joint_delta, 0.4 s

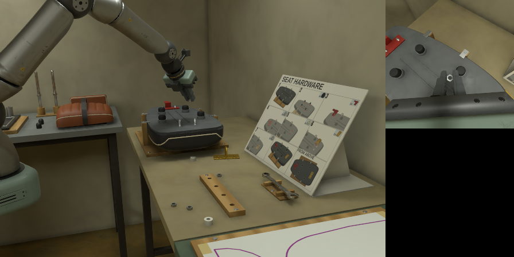R joints 31 38 29 89 -10 21 -16, 733 -84 185, 60 11 -79, 20 -98 2, 12. Torso joints 507. Base. Camera -273 -1050 418, 70 67 -25, 68 -73 -4

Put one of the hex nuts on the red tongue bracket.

R427600562341483586420488 B500500500
